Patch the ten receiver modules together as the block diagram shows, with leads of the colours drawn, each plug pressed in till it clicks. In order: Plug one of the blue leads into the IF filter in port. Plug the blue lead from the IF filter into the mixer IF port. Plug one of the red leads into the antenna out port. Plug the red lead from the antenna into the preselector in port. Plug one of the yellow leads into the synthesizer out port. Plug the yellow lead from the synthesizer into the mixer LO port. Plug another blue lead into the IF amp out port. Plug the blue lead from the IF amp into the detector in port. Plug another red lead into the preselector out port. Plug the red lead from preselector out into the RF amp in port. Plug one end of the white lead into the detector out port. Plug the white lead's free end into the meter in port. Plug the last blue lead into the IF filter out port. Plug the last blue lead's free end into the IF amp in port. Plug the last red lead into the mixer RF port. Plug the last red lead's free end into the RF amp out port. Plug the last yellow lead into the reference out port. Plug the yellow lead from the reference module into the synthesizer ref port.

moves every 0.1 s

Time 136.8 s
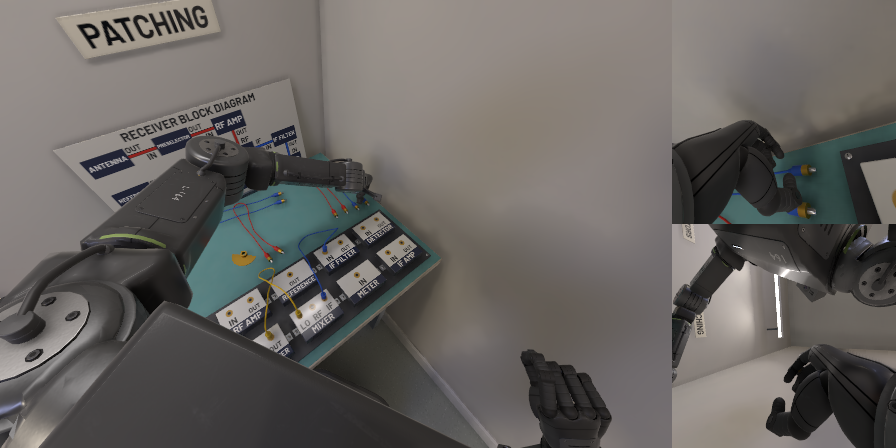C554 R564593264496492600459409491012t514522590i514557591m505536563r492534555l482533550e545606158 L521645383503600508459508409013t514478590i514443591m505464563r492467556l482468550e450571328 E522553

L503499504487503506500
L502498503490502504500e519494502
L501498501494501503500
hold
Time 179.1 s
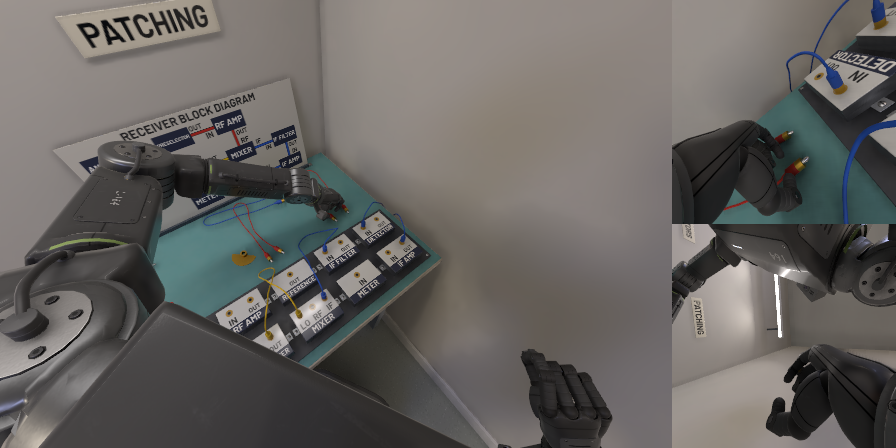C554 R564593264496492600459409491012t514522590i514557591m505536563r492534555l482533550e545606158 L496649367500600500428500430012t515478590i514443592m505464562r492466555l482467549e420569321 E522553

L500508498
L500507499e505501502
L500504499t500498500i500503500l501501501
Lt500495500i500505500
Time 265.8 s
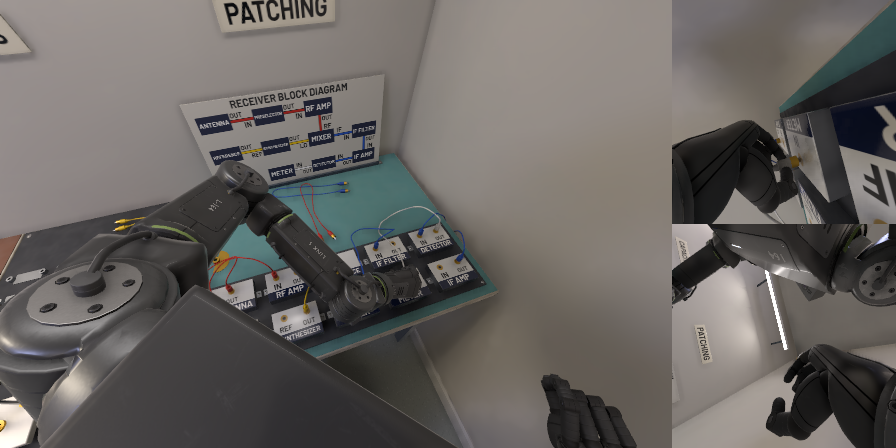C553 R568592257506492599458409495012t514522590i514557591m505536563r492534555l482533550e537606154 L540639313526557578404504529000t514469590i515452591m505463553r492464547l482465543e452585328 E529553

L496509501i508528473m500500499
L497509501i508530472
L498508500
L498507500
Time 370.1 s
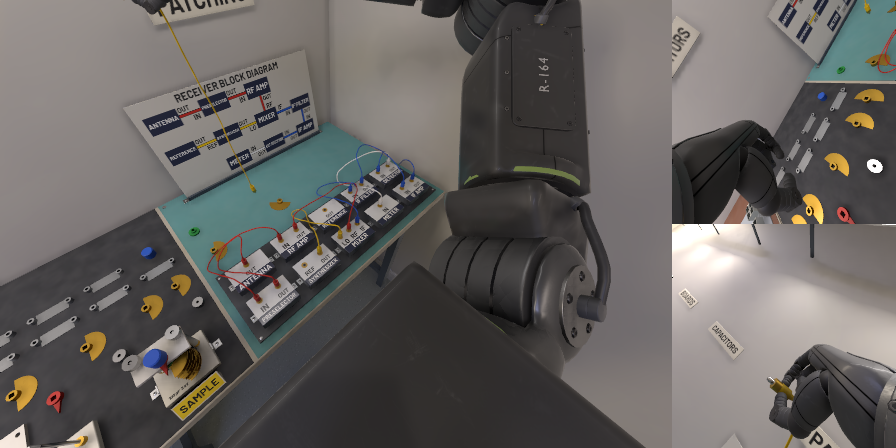C554 R428523360431570516431429516001t514528590i516546591m506538553r491536547l482535543e547517335 L372599263485599493545501411012t514478590i514443592m505464562r492466555l482467549e386559170 E458553

R500526494498500493500
R500521497499500494500
R501515499499500496500
R501510500499500497500
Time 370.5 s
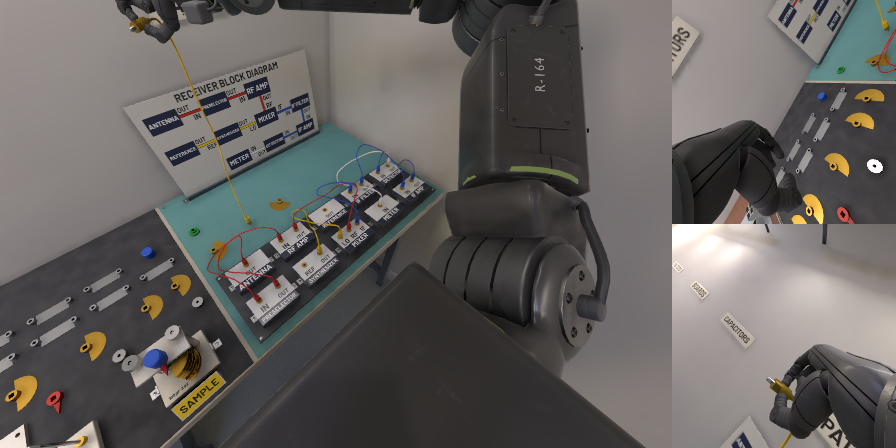C554 R428531359436575515427434517001t514528590i516546591m506538553r491536547l482535543e547517335 L372599263485599493545501411012t514478590i514443592m505464562r492466555l482467549e386559170 E458553

R502507500500500497500
R501506500500500497500
R501506500
R502506502499500498500
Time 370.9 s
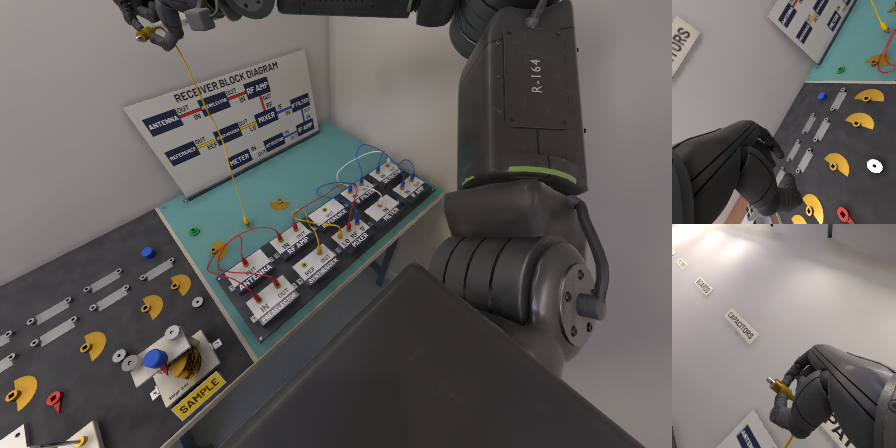C554 R428534359438577514425437517001t514528590i516546591m506538553r491536547l482535543e546518336 L372599263485599493545501411012t514478590i514443592m505464562r492466555l482467549e386559170 E458553

R503506505
R505507510499500498500
R507508517500499497500
R509511526500499496500
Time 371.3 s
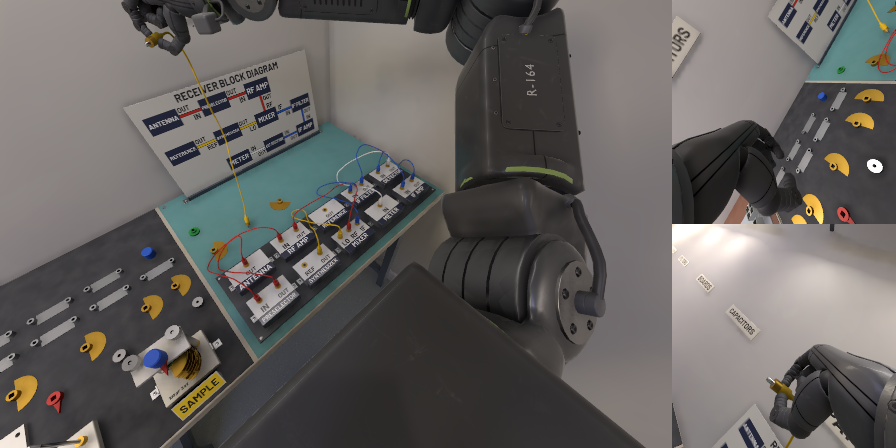C554 R429536362440579514423439518001t514528590i516546591m506538553r491536547l482535543e546521337 L372599263485599493545501411012t514478590i514443592m505464562r492466555l482467549e386559170 E458553

R511515534499499495500
R513524539498498493500
R513533540498497491500
R513547536500497489500
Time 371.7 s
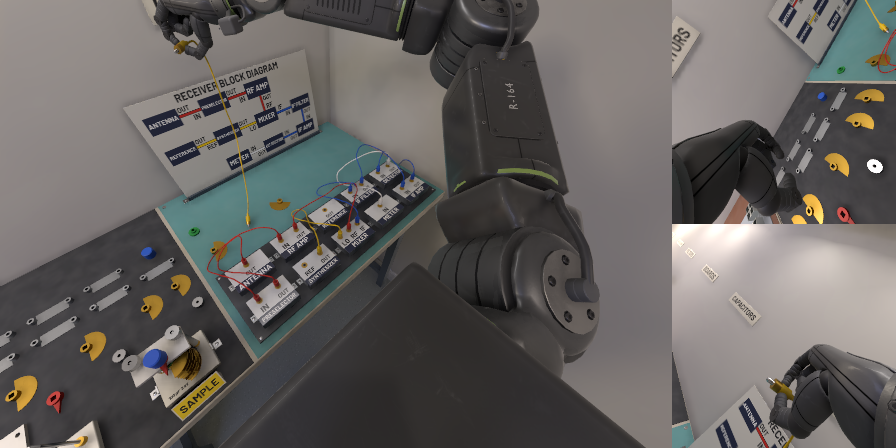C554 R433543374446584511418445517001t514528590i516546591m506538553r491536547l482535543e545530341 L372599263485599493545501411012t514478590i514443592m505464562r492466555l482467549e386559170 E458553

R512559530503497487500e490523507
R513569520507499486500t502513493i503488492
R517574512510500485500
R526574503514500483500
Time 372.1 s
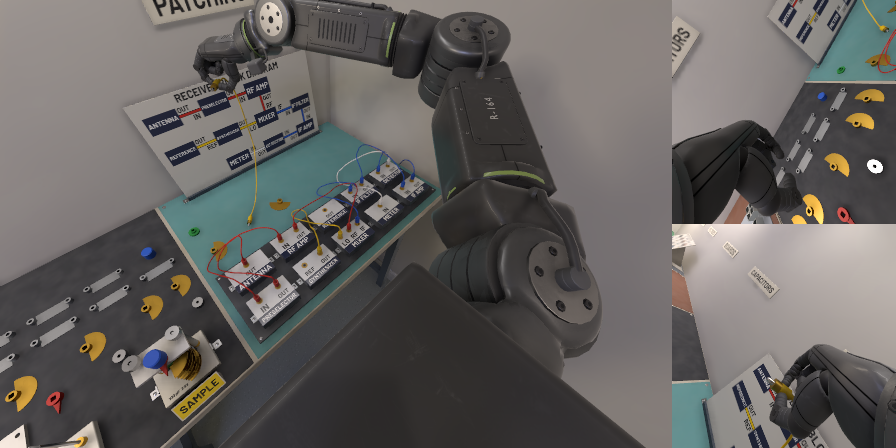C554 R437565383459590515410457513001t514528590i516546591m506538553r491536547l482535543e543537343 L372600263485599493545501411012t514478590i514443592m505464562r492466555l482467549e386559169 E458553

R535571496515500481500e517501498
R546567490516499479500e522496496
R554563486517499479500e529502495
R560562483522499481500e540514493
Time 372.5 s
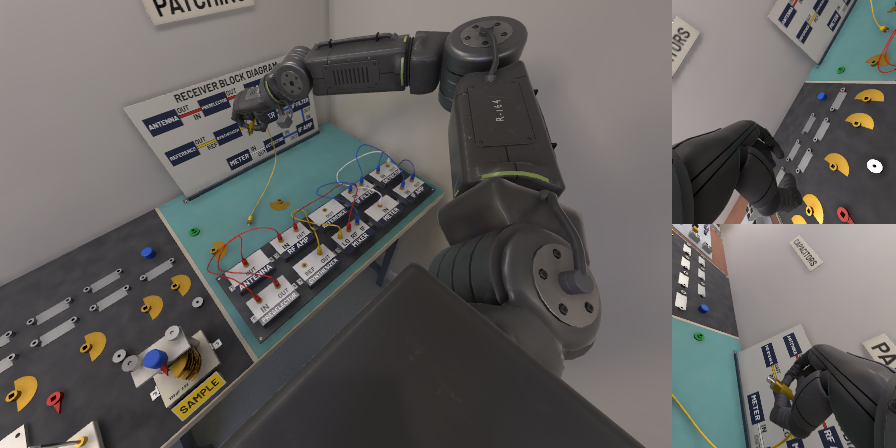C554 R448586382477593529404474507001t514528590i516546591m506538553r491536547l482535543e551538342 L372600263485599493545501411012t514478590i514443592m505464562r492466555l482467549e386559169 E458553

R562562481526499484500e547528491
R562561481530498488500
R561560481532497490500
R559558483532497492500
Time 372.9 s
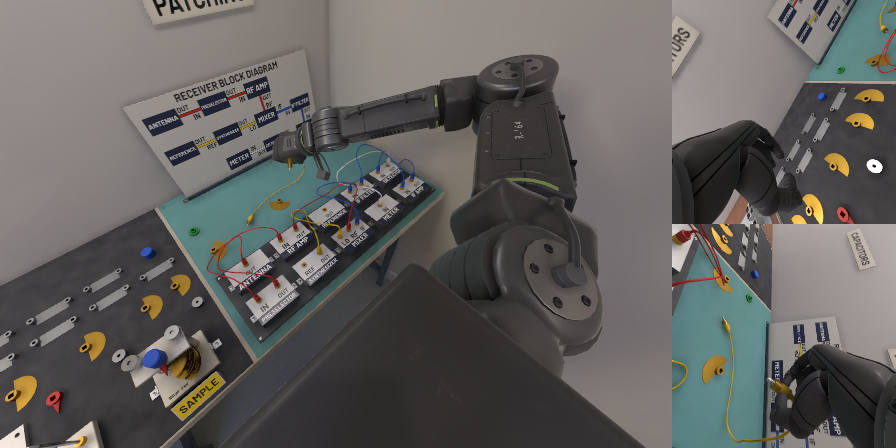C554 R469606377492583555400490501001t514528590i516546591m506538553r491536547l482535543e567549338 L372599263485599493545501411012t514478590i514443592m505464562r492466555l482467549e386559170 E458553

R555555484529496493500
R545548487524496495500
R533540489518496497500
R520530493511498498500
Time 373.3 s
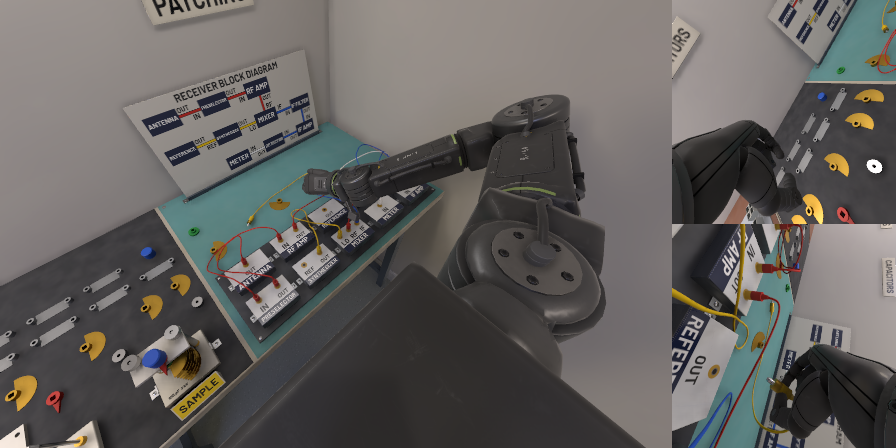C554 R487625373495561579400499495001t514528590i516546591m506538553r491536547l482535543e576558333 L371599263485599493545501411012t514478590i514443592m505464562r492466555l482467549e386559170 E458553

R510520496
R503511499
R501505499
hold
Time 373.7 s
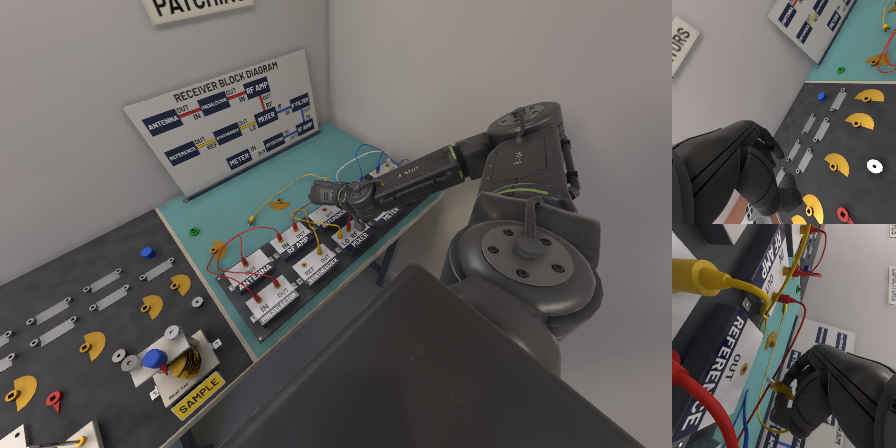C554 R490631372495558582400500494001t514528590i516546591m506538553r491536547l482535543e576561333 L371599263485599493545500411012t514478590i514443592m505464562r492466555l482467549e386559170 E458553

hold
hold
hold
R500499500
R499499500
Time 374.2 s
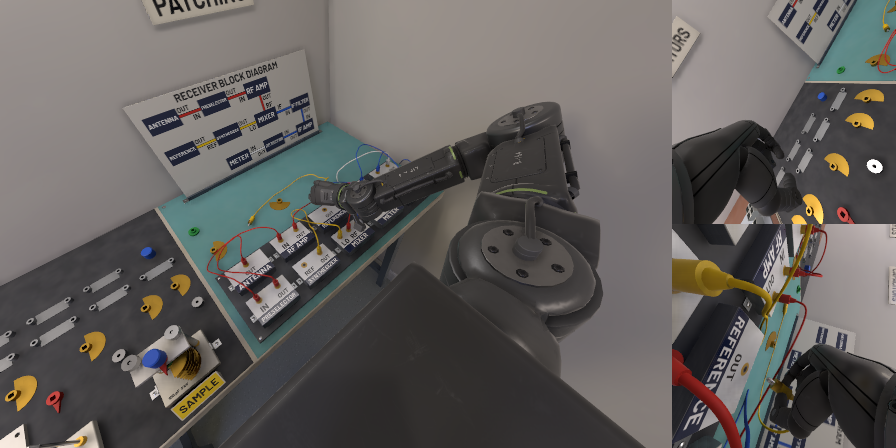C554 R490631372495558582400500494001t514528590i516546591m506538553r491536547l482535543e576561333 L371599263485599493545501411012t514478590i514443592m505464562r492466555l482467549e386559170 E458553

hold
hold
hold
R499508501
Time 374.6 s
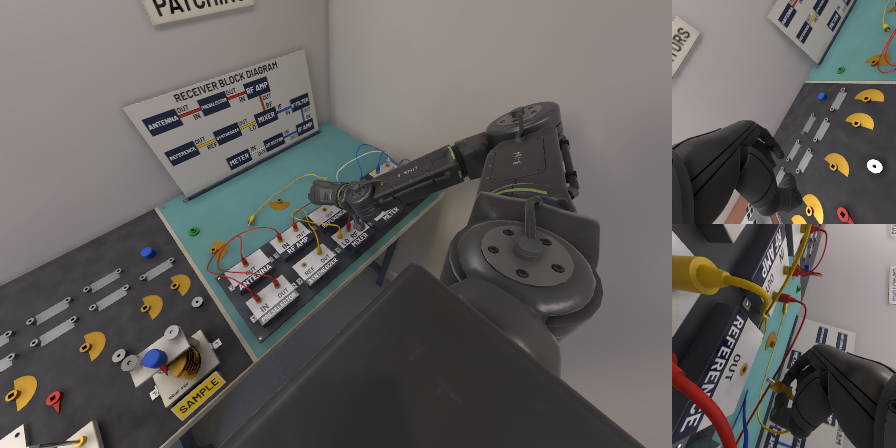C554 R490631373495558582400500494001t514528590i516546591m506538553r491536547l482535543e576561333 L371599263485599493545501411012t514478590i514443592m505464562r492466555l482467549e386559170 E458553

R498515502501500500500
R498518502e487505507
R499515500
R500510498t502514492i503487492
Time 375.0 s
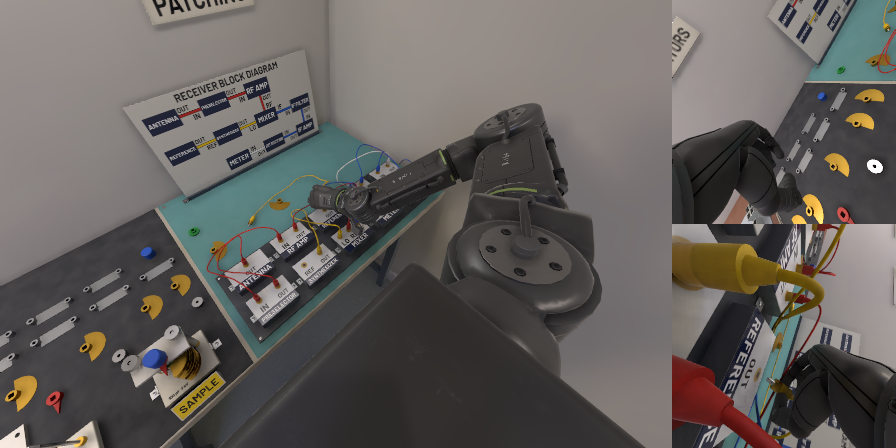C554 R489636373495557582400500494001t514528590i516546591m506538553r491536547l482535543e573562335 L371599263485599493545501411012t514478590i514443592m505464562r492466555l482467549e386559170 E458553

R501507497
R502505497
R502504497
R502503498
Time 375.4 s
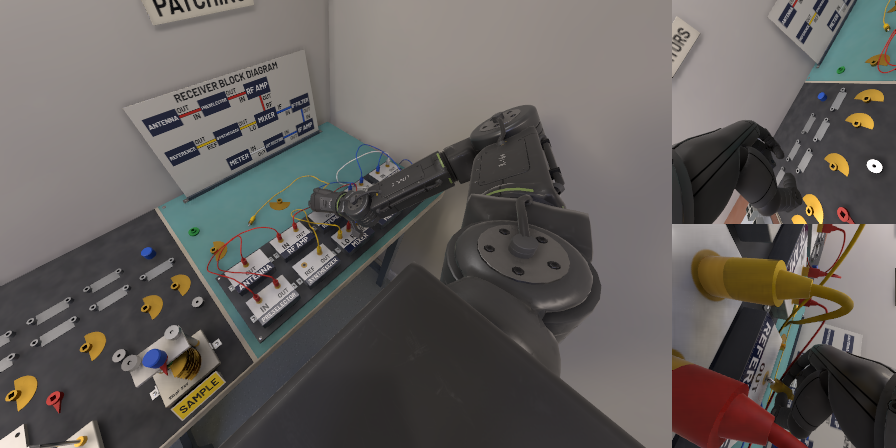C554 R489638373495557582400500494001t514528590i516546591m506538553r491536547l482535543e572563335 L371599263485599493545501411012t514478590i514443592m505464562r492466555l482467549e386559170 E458553

R502502498
R502501497
R503500495
R503498493
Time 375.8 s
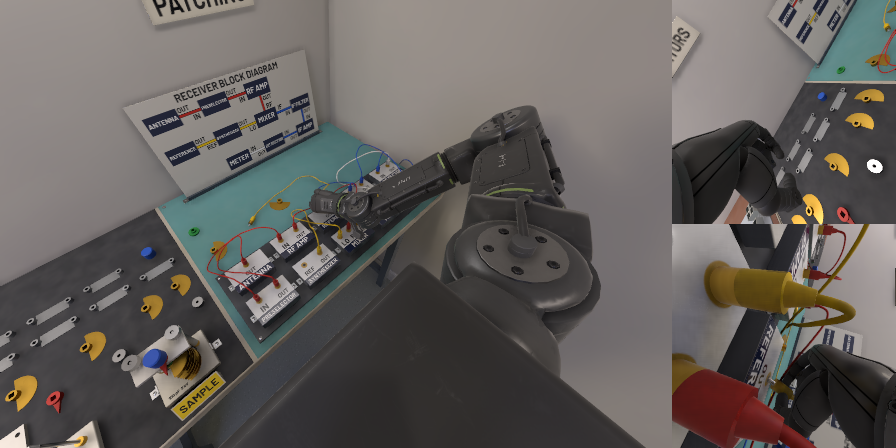C554 R490638372495557582400500494001t513529590i516547591m506538553r491536547l482535543e572563335 L371599263485599493545501411012t514478590i514443592m505464562r492466555l482467549e386559170 E458553

R503499492
R503499492
R503500492
R503501492
